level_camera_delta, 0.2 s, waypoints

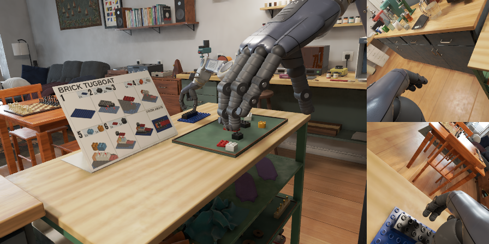R 10 340 1378, 0 100 0, -80 0 60, 45, tips 15 17 124, 24 76 125, 6 77 125, -10 40 66, -22 39 60. L 105 100 362, 0 100 0, 97 0 26, 96, tips 15 12 123, 21 -106 124, 4 -106 125, -13 -107 122, -28 -104 102. Base. Camera 396, -2 29 96, 100 6 0

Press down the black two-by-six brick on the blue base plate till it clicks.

R494501504500500500497t500503500i500500500m500499500r500500500l500500500 L500500500500500500500 B500500500
